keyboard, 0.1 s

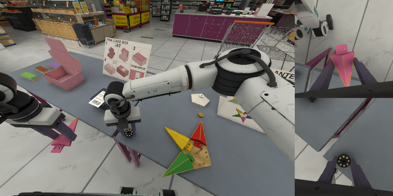R -92 462 215, 0 100 0, 99 0 15, 42. L -339 398 166, 0 100 0, -100 0 4, 62. Base. Camera 495, 0 72 70, 100 0 0

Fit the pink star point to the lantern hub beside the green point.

R> r19 x14 L> x5
